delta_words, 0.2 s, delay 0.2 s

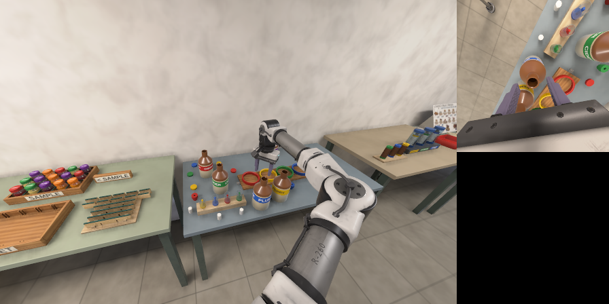R 168 477 573, 0 100 -1, -84 0 55, 55. Base. Head -8 33. Camera 1486, 0 54 84, 100 0 0

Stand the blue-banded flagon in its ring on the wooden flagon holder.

R right 17 down 23 away 22 tipaway 1 cw 4
